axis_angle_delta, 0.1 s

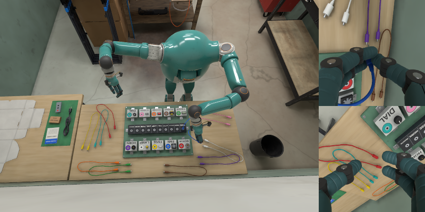R 297 -507 1052, 33 0 -94, 61 77 22, 28, tips 0 -23 145, 12 22 146, -12 22 146. L 618 24 986, 55 24 -80, 82 1 57, 0, tips 0 8 145, 12 -1 144, -12 -14 148. Base. Camera 766 -232 1951, -38 1 -93, 4 100 -1

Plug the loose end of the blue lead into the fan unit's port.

right position: 0.0 0.0 0.0; gripper: 2.8; thumb: 0.0 -0.1 0.0; index: 0.0 0.0 0.0; middle: 0.0 0.0 0.0
left position: -0.1 -4.8 -0.2; rotation: -0.83 -0.19 0.53 17.0; thumb: 0.0 -0.9 -0.4; index: 0.0 0.3 -0.1; middle: 0.0 1.4 -0.5
